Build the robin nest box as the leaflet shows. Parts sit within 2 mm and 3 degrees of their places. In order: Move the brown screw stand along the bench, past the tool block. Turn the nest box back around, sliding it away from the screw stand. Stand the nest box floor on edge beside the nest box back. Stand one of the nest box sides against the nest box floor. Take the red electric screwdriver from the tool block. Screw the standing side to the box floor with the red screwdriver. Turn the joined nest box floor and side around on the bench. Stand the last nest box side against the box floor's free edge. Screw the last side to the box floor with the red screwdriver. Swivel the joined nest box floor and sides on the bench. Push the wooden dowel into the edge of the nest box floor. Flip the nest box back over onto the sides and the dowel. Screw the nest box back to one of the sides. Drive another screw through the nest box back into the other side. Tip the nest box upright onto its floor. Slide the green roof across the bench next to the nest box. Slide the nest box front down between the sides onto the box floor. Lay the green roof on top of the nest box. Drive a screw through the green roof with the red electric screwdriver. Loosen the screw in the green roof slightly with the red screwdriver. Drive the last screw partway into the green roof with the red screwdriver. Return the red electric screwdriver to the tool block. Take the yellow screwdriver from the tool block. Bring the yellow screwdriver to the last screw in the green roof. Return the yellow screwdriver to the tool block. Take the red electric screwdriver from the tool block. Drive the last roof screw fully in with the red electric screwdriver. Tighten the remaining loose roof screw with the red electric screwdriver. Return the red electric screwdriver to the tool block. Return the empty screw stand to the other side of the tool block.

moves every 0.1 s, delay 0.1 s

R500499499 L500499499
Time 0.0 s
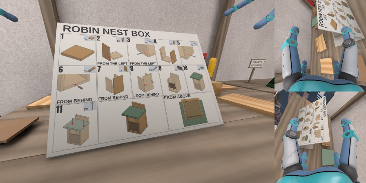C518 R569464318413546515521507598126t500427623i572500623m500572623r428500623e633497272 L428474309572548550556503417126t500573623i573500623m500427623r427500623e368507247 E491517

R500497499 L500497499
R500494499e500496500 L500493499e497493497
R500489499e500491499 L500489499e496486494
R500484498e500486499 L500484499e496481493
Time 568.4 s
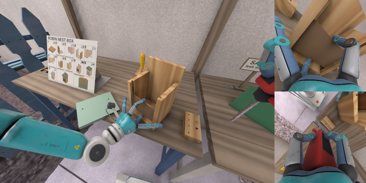C542 R560520279498600499539501592034t500475622i522500622m500523622r475500622e627464251 L507581310571501571500400500078t500548622i598500606m500456623r402500607e411536274 E512542

Rm502453451
Rm502453451
Rm502453451 L499499499
Rm502453451
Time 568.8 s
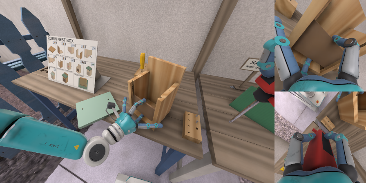C542 R560520279498600499539501592034t500475622i522500622m500523622r475500622e627464251 L507581310571501571501400501078t500547622i598500606m500456623r402500607e411536274 E512542

Rm502453451 Lt500490499m500518497
Rm502453451 Lt500516499m500500501
Rm502453451 Lt500519498
Rm502453451 Lt500521496
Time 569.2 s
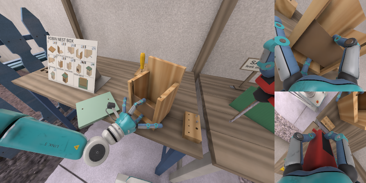C542 R560520279498600499539501592034t500475622i522500622m500523622r475500622e627464251 L507581310571501571501400501085t500555623i598500606m500457623r402500607e411536274 E512542

Rm502453451 Lt500511499m500500499
Rm502453451 Lt500500501m500500499
Rm502453451 Lt500494503
Rm502453451 Lt500493502
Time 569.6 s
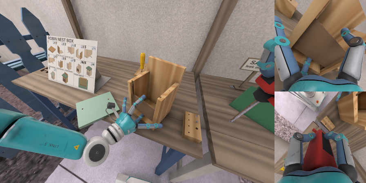C542 R560520279498600499539501592034t500475622i522500622m500523622r475500622e627464251 L507581310571501571501400501099t500568621i598500606m500456623r402500607e411536274 E512542

Rm502453451
Rm502453451
Rm502453451
Rm502453451
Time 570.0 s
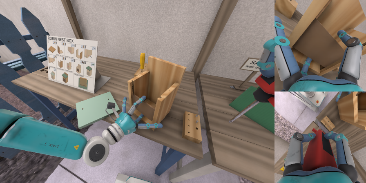C542 R560520279498600499539501592034t500475622i522500622m500523622r475500622e627464251 L507581310571501571501400501093t500563623i598500606m500456623r402500607e411536274 E512542

Rm502453451
Rm502453451
Rm502453451
Rm502453451 L499499499
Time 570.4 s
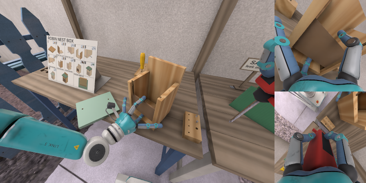C542 R560520279498600499539501592034t500475622i522500622m500523622r475500622e627464251 L507581310571501571501400501093t500562623i598500606m500456623r402500607e411536274 E512542

Rm502453451 L498499498
Rm502453451 L497500497
Rm502453451 L497500496
Rm502453451 L497500496
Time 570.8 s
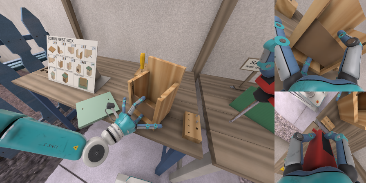C542 R560520279498600499539501592034t500475622i522500622m500523622r475500622e627464251 L506581309571501571501400501093t500562623i598500606m500456623r402500607e411536274 E512542

Rm502453451 L498499496
Rm502453451 L497499496
Rm502453451 L494496493
Rm502453451 L490492488
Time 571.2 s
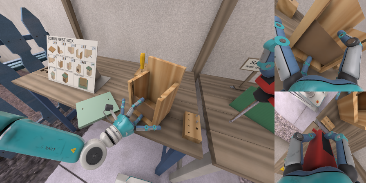C542 R560520279498600499539501592034t500475622i522500622m500523622r475500622e627464251 L505581308571501571501400501094t500562623i598500606m500455623r402500607e409536273 E512542

Rm502453451 L485487484
Rm502453451 L482484482
Rm502453451 L485486484
Rm502453451 L489490488
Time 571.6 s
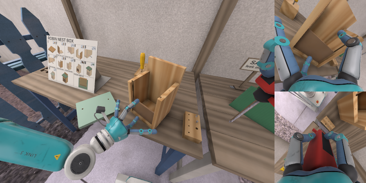C542 R560520279498600499539501592034t500475622i522500622m500523622r475500622e627464251 L498576301571501571501400501094t500562623i598500606m500455623r402500607e400534271 E512542

Rm502453451 L495494493
Rm502453451
Rm502453451
Rm502453451
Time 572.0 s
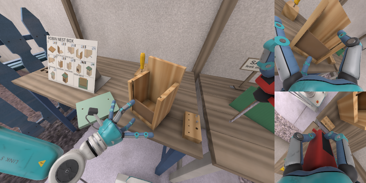C542 R560520279498600499539501592034t500475622i522500622m500523622r475500622e627464251 L496575299571501571501400501094t500562623i598500606m500455623r402500607e398534270 E512542

Rm502453451
Rm502453451 Lt500502501i497500503m500497501r503500502
Rm502453451 Lt500505501i489500509m500489503r510500508
Rm502453451 Lt500506501i481500514m500483502r519500513
Rm502453451 Lt500506500i478500513m500477499r521500513
Rm502453451 Lt500505499i483500509r517500509
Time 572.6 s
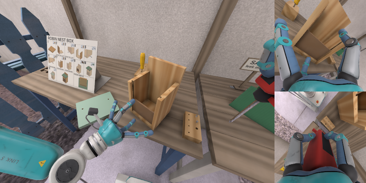C542 R560520279498600499539501592034t500475622i522500622m500523622r475500622e627464251 L496575299571501571501400501112t500568624i586500616m500442625r414500616e398534270 E512542

Rm502453451 Lt500504500i490500505m500489498r510500505
Rm502453451 Lt500502500m500495499
Rm502453451 Lt500501500
Rm502453451 L499499499t500496500i495500501m500504500r505500501
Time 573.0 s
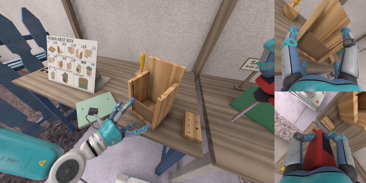C542 R560520279498600499539501592034t500475622i522500622m500523622r475500622e627464251 L496575299571501571501400501126t500573623i573500623m500428623r427500623e398534270 E512542

Rm502453451 L496499498501499501500t500488500i488500500m500512500r513500500
Rm502453451 L492501496502498503500i488500500m500512500
Rm502453451 L487503494502496505500t500490499i490500499m500511499r510500499
Rm502453451 L482504491503493507500t500494500i490500500m500511500r511500500
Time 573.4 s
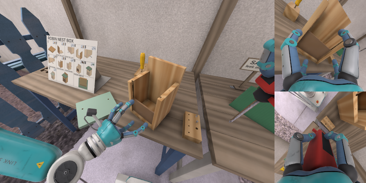C542 R560520279498600499539501592034t500475622i522500622m500523622r475500622e627464251 L494575298569502572503400499109t500561624i561500624m500439623r439500623e397534268 E512542

Rm502453451 L476505488505491510500t500494500i489500500m500512500r512500500
Rm502453451 L472507486505489512500t500495500i488500500m500512500r512500500e490503483
Rm502453451 L470508486505488512500t500494500i489500500m500512500r512500500
Rm502453451 L470509487506488512500t500493500i489500500m500512500r512500500
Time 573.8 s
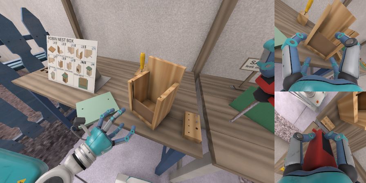C542 R560520279498600499539501592034t500475622i522500622m500523622r475500622e627464251 L485578295560506580517402495091t500555623i550500623m500451623r451500623e393535263 E512542

Rm502453451 L469510490506488512500t500492500i490500500m500505500r505500500
Rm502453451 L470511493506488513500t500491500i495500500m500505500r505500500
Rm502453451 L470513496506489513500t500491500i495500500m500503500r504500500
Rm502453451 L471515498506489512500t500497500i498500500m500502500r502500500
